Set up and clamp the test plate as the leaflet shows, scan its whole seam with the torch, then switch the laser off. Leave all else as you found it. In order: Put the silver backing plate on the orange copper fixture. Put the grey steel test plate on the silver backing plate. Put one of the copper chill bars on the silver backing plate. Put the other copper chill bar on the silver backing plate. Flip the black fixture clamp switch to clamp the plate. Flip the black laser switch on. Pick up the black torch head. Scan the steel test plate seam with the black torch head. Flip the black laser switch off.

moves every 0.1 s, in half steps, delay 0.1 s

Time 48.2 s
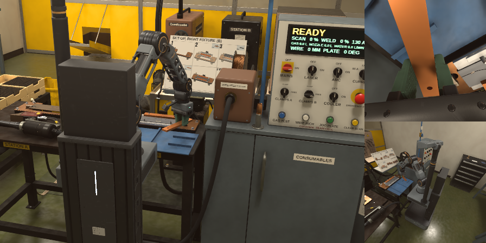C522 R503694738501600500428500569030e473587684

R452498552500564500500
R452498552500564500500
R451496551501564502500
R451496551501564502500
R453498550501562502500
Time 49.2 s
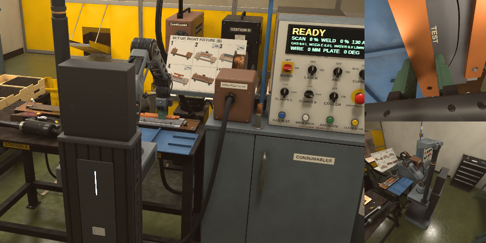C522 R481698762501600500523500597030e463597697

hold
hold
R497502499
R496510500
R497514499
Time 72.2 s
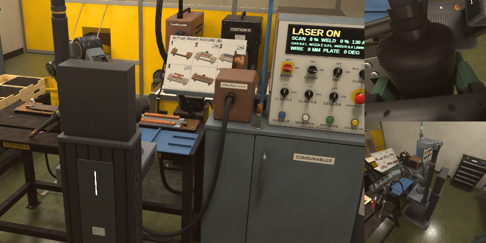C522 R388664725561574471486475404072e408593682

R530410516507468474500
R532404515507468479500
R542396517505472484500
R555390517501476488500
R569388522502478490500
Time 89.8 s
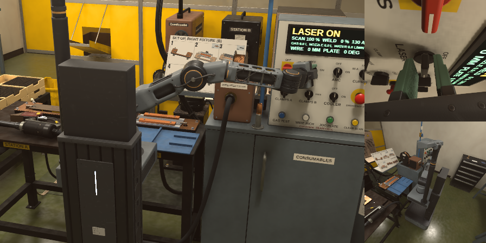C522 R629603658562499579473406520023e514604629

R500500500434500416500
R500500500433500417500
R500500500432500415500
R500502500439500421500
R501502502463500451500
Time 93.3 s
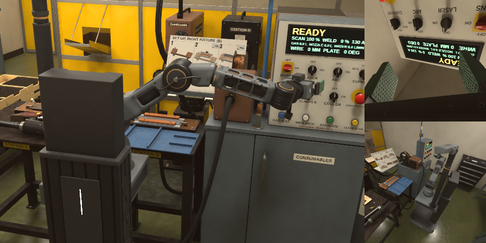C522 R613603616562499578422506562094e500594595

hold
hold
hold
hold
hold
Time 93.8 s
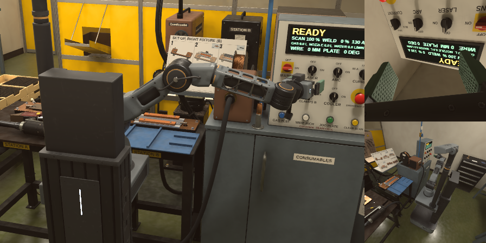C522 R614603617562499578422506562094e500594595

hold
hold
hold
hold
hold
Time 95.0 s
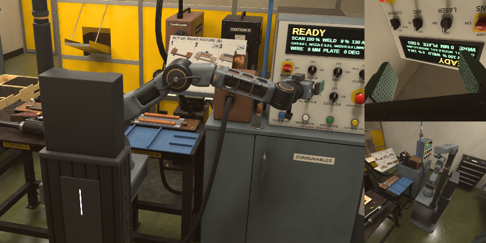C522 R614603617562499578422506562094e500594595

done
